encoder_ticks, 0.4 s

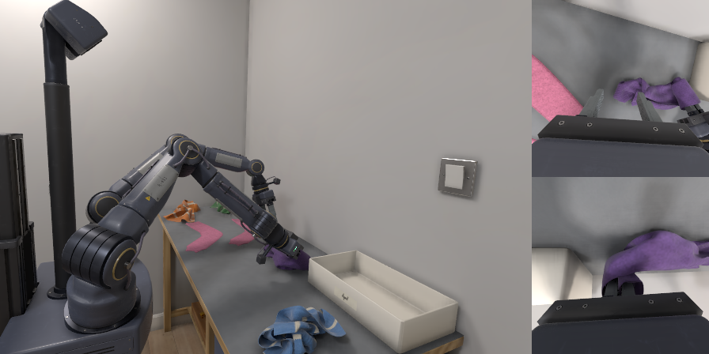R joints -49 70 -58 93 121 22 86, 661 -64 803, 73 13 -67, -18 98 0, 4. L joints 7 49 18 60 -22 60 12, 662 174 876, 23 -26 -94, 1 -96 27, 61. Torso joints 410. Base. Camera 94 -906 1231, 44 89 -14, 90 -44 4
1488,2844,1387,3104,3429,2298,3021,4,2130,2606,2252,2734,1801,2730,2187,61,410,0,0,2048

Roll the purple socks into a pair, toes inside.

1486,2844,1384,3105,3425,2298,3027,0,2062,2673,2221,2660,1714,2748,2233,61,409,0,0,2048
